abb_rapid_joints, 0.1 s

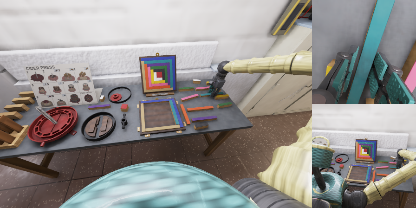R joints 125 57 28 89 -68 -61 -73, 751 -563 737, -1 0 -100, 100 -1 -1, 30. Torso joints 499. Base. Camera 130 -12 1347, 68 -9 -73, -13 -99 0
MoveAbsJ [125.1,56.6,28.0,88.8,-68.1,-60.9,-73.4], vmax, fine, tool0;
g_MoveTo 30.0;
Set_torso [498.5];
Set_base [0.0,0.0,0.0];

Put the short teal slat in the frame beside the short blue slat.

MoveAbsJ [124.8,56.9,28.5,88.9,-68.5,-61.1,-73.1], vmax, fine, tool0;
Set_torso [497.7];
